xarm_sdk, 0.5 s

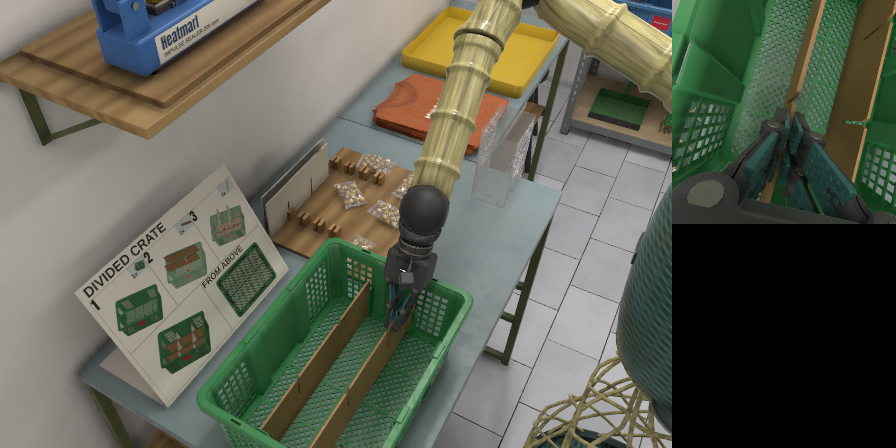R 541 200 150, 0 34 -94, 100 1 0, 3. Camera 233 889 1134, 39 -60 -70, -85 -52 -2
arm.set_servo_cartesian([540.8, 200.2, 149.9, 179.8, -20.0, 90.8])
arm.set_gripper_position(23)

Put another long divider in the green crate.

arm.set_servo_cartesian([541.2, 200.8, 105.0, 179.7, -20.1, 90.8])
arm.set_gripper_position(0)
